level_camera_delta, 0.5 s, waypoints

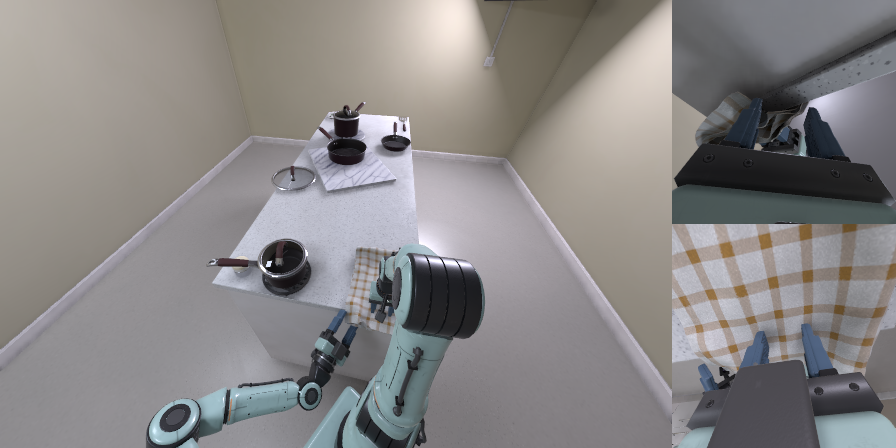R 149 707 333, 0 100 0, 98 0 -20, 45. L 40 733 310, 53 -12 84, -64 -71 30, 55. Camera 1623, 0 69 72, 100 0 0

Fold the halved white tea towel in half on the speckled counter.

R500502499499499500501 L496485511499493504486
